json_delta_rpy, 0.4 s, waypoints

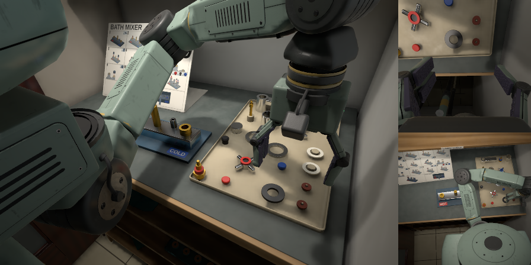R 445 -254 129, 0 0 -100, 0 -100 0, 97. Base. Camera 154 -286 403, 65 48 -59, 55 -83 -9

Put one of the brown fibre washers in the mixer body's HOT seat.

{"arm": {"position": {"x": 52.4, "y": -19.6, "z": -58.1}, "rotation": {"roll": 0.1, "pitch": -0.2, "yaw": 0.0}, "grip": 0.33}}
